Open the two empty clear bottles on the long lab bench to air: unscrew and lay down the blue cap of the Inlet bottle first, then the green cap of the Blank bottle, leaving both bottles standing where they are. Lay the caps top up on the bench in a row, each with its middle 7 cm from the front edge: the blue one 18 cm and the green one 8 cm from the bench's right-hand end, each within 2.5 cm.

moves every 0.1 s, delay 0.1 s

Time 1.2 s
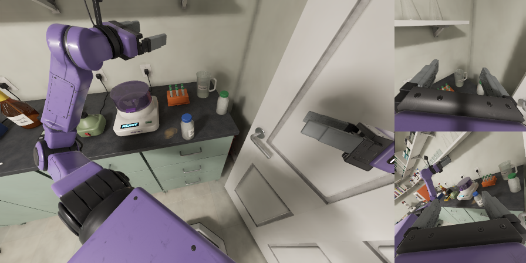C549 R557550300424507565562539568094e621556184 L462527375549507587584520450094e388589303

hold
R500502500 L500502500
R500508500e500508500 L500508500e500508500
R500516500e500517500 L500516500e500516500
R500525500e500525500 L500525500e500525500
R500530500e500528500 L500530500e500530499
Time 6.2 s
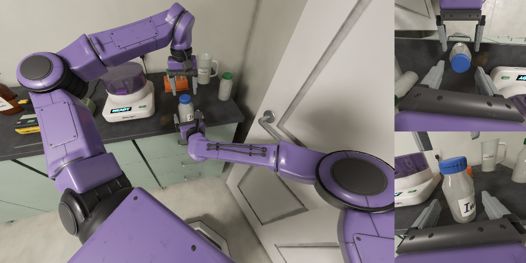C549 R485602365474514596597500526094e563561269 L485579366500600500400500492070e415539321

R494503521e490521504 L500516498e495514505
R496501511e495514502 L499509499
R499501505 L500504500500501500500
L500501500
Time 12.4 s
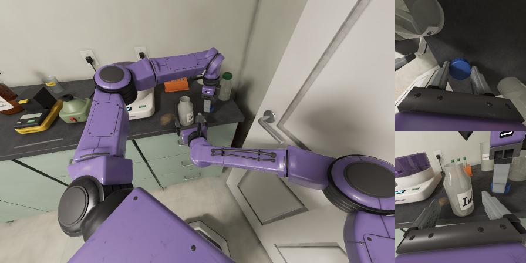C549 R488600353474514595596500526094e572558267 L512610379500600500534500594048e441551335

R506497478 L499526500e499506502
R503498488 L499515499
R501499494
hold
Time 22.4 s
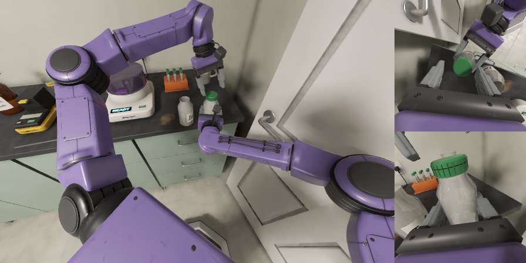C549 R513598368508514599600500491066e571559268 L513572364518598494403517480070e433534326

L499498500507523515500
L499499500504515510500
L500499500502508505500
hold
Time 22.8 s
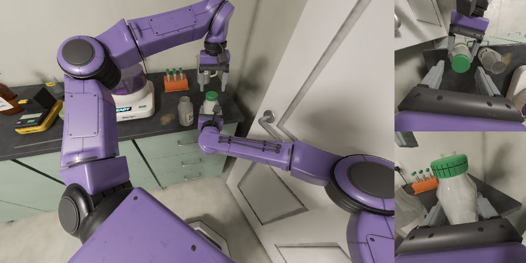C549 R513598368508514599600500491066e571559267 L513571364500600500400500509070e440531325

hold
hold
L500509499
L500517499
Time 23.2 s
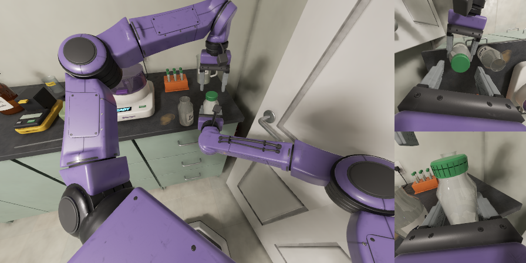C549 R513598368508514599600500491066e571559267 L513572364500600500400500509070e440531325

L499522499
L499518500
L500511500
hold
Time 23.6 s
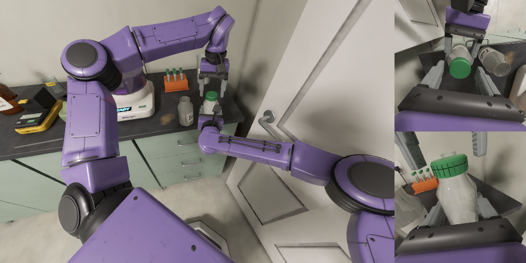C549 R513598368508514599600500491066e571559267 L512579364500600500400500509070e438534326

hold
hold
L500500500500500500460
L500500500500500500460
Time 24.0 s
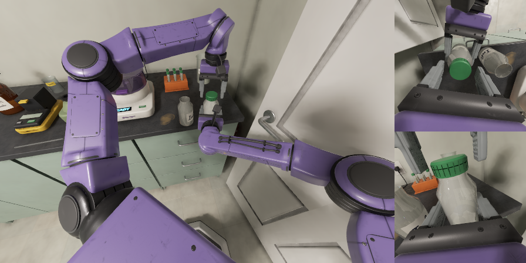C549 R513598368508514599600500491066e571559267 L512579364500600500400500509069e438534326

L500500499500500500460
L500500499500500500490
L500500499500500500490
L500500500500500500490
hold
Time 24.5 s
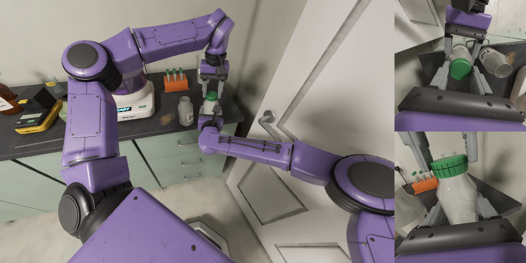C549 R513598368508514599600500492066e571559267 L513579364500600500400500509049e438534326

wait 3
L500500500500475500500
L500500500500451500500
L500500499500431500500
L500500498499427501500
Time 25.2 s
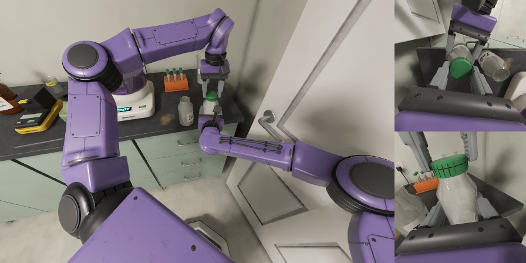C549 R513598368506513599600501494067e572559267 L512579364501600500403501477048e438535327

L500499499500425501500
L500499499500424500500
L500500499500426500500
L499500500499428500500
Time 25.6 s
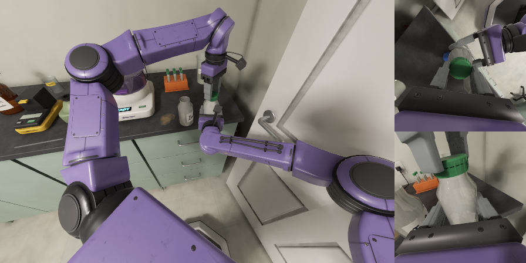C549 R513598368508514599600501492066e571559267 L513579364500600500458500409048e437536328

L500500500499429500500
L500499500499428500500
L500500499499428501500
L500499499499429501500e501501501
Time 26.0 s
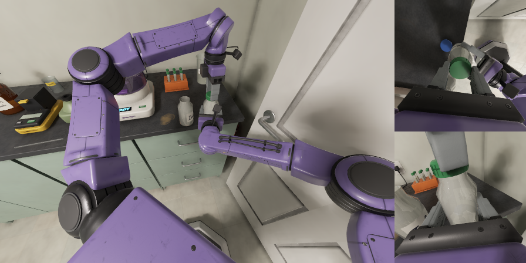C549 R513598368508515599600500492066e571559267 L512578364501600500554500416048e437538329

L500500500499429501500
L500500500500429500500
L500500500500428500500
L500499500500429501500
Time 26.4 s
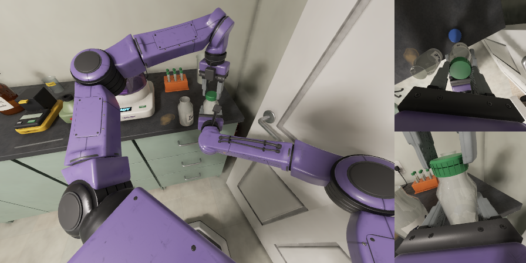C549 R513598368508515599600500492066e571559267 L512579364501600500597499476048e437540330

L500499500500429501500
L500500500500429501500
L499500500500428501500e501502501
L499500500499428501500
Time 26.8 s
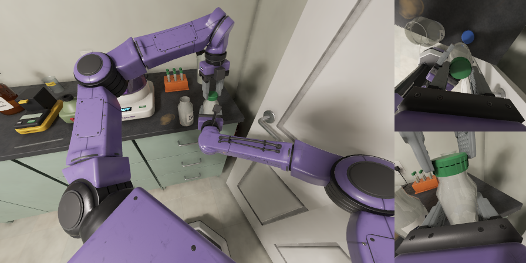C549 R513598368508515599600500492066e571559267 L513578364501600501580499560048e437541330

L499499500499428501500
L499499500499429501500
L499499500499429501500
L499500500499429501500
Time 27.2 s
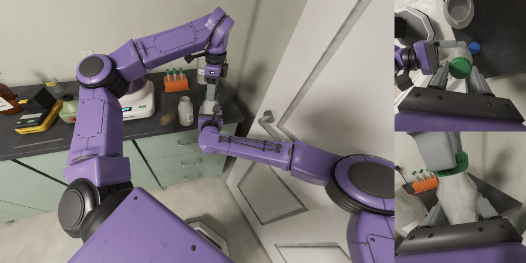C549 R513598368508515599600500492066e571559267 L513578364501600501505499600048e437543331

L499500499499429500500
L499499499499433500500
L500500499499453500500
hold
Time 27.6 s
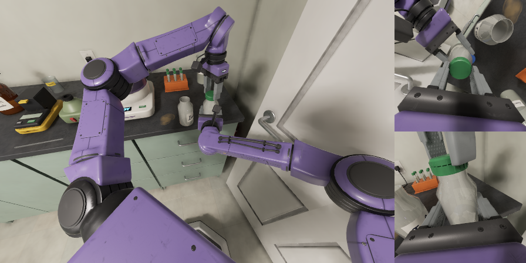C549 R513598368508514599600499492066e571559267 L512578364500600500428500569048e438545332

hold
L500500499500499500500
hold
hold
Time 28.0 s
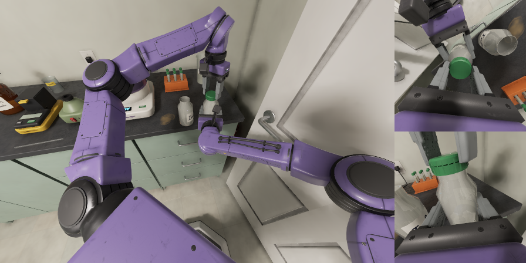C549 R513598368508514599600500492066e571559267 L512578364500600500420500560048e438546332

L500500500500500501520
hold
hold
hold
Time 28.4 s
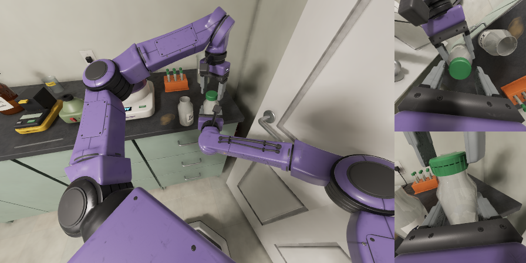C549 R513598368509514599600500491066e571559267 L513578364500600500420500560068e438545332

L500499499500503499500
L500499500501513498500
L500498500503527496500e490498497
L500497501507544495500e486493494
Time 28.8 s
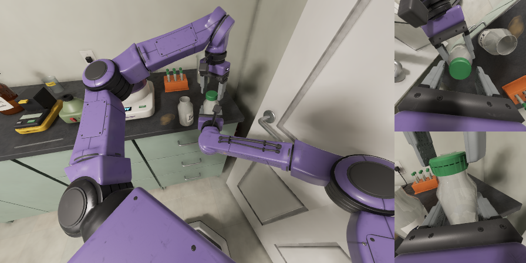C549 R513598368508514599600500491066e571559267 L513578364501600501426500567068e437545332

L501497500510555495500e482490492
L501496500512562495500e481491492
L501497500513563496500e480496493
L501497501515564498500
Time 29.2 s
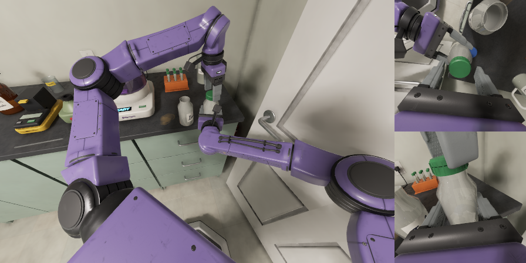C549 R513598368508514599600500491066e571559267 L513577364511599509484493598068e430543329

L501498501517564499500
L501498501520563500500
L501498500521562501500
L501498500523561503500
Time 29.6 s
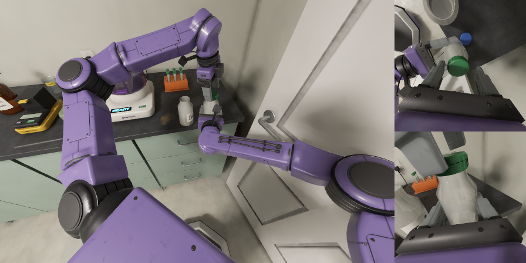C549 R513598368508514599600500492066e571559267 L513576365524595518564471571068e423545328

L501499500524561505500
L501500501526560506500
L501500500528559507500
L501500500529557508500
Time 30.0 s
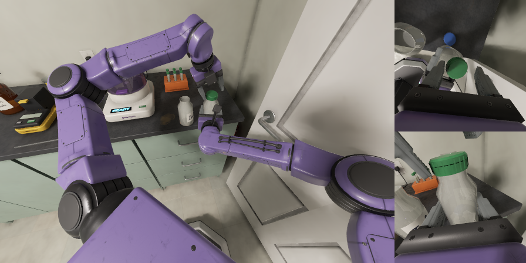C549 R513598368508514599600500492066e571559267 L514576365533591525593464507068e417548326

L501500500530555509500
L501501501528548509500
L501501501525540508500
L500501500519530506500
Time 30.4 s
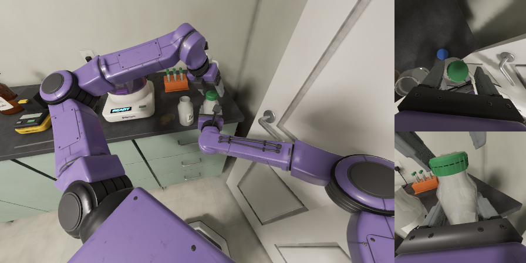C549 R513598368508514599600500492066e571559267 L514576365542585532578484439068e412551325

L500500500514522505500
L500500500508512503500
L500500500504505501460
L500500499501501500460
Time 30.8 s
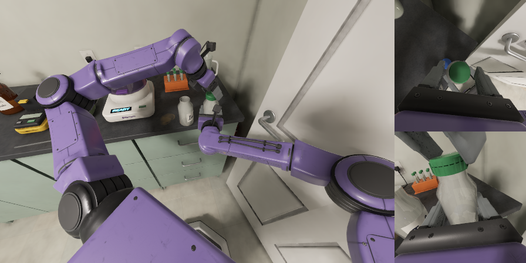C549 R513598368508514599600500491066e571559267 L514576365546582535560500420068e410552324

L500500500500500500460
L500500500499500500490
L500499500499500500490
L500494499500500500490
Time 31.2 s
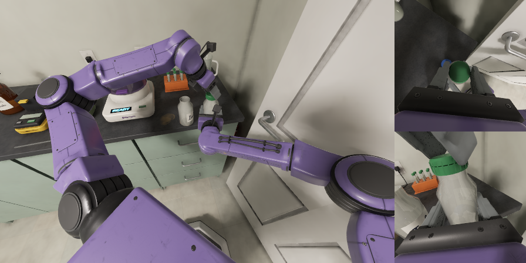C549 R513598368508514599600500492066e571559267 L514576365546582534560500420048e410552324

L500490499
L500490499
hold
hold
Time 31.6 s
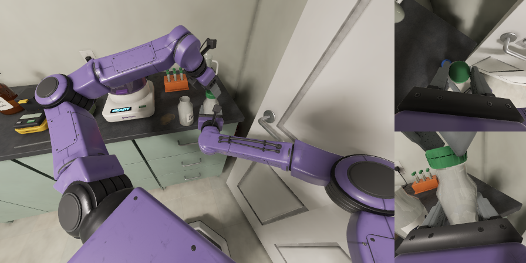C549 R513598368508514599600500491066e571559267 L514574365546582535560500420048e410551324

hold
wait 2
L505488504499503501500
L512477510499507501500
L527472523499515503500
